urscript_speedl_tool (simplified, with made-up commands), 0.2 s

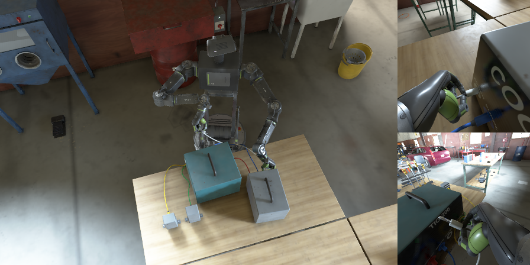R -82 1784 1045, 32 77 -55, -86 0 -50, 0, tips 16 35 106, 19 53 109, 7 45 63, -10 43 56, -22 42 51. L 346 1987 830, -18 85 -49, -94 -29 -16, 0, tips 15 -37 107, 18 -55 110, 7 -45 63, -10 -43 56, -22 -42 50. Base. Camera 2040, -5 86 51, 100 6 0

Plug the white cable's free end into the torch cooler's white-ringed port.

right: speedl(in_tool([0.004, 0.003, 0.007, 0.00, 0.00, 0.00]), a=5)
right: rq_move(254)
right: set_thumb([0.000, 0.000, 0.000])
right: set_index([0.000, 0.000, 0.000])
right: set_middle([0.000, 0.000, 0.000])
right: set_ring([0.000, 0.000, 0.000])
right: set_little([0.000, 0.000, 0.000])
left: speedl(in_tool([-0.027, -0.009, -0.008, 0.00, 0.00, 0.00]), a=5)
left: rq_move(255)
left: set_thumb([0.000, 0.000, 0.000])
left: set_index([0.000, 0.000, 0.000])
left: set_middle([0.000, 0.000, 0.000])
left: set_ring([0.000, 0.000, 0.000])
left: set_little([0.000, 0.000, 0.000])
set_base([0.003, 0.000, 0.00])
